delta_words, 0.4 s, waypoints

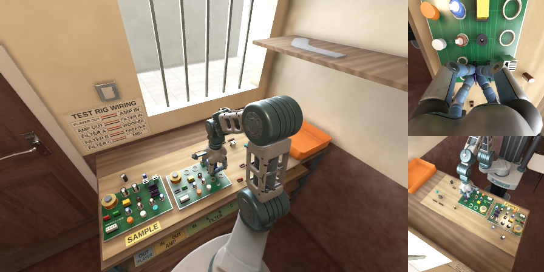R 47 649 504, -1 100 0, 33 0 94, 10, tips 0 -15 156, 12 0 156, 0 14 156, -16 0 156. Base. Camera 713, 0 65 76, 100 0 0

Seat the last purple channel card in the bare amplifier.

R up 5 away 1 tipaway 0 close 10t500509496i487500493m500487493r514500493 B500500500
